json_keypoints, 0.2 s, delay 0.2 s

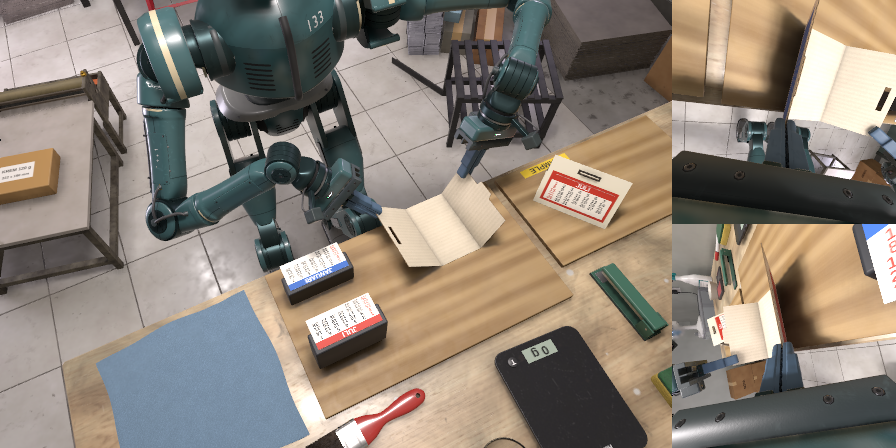R 413 57 82, 41 70 -59, 4 -66 -75, 1. L 403 264 90, 13 -37 -92, 7 -92 38, 1. Base. Camera 895 -173 908, -50 15 -85, 37 93 -5
{"right": {"points": [363.7, -26.0, 152.8, 412.7, 64.3, 89.9, 413.6, 50.7, 74.5]}, "left": {"points": [387.3, 308.7, 200.4, 403.9, 254.5, 94.1, 402.4, 273.9, 86.1]}, "base": [0.0, 0.0, 0.000]}

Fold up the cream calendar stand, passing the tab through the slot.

{"right": {"points": [374.4, -14.6, 156.1, 423.3, 74.3, 91.2, 424.2, 60.3, 76.1]}, "left": {"points": [406.4, 219.3, 213.1, 419.2, 220.2, 93.2, 417.2, 243.7, 95.5]}, "base": [0.2, 0.0, 0.000]}
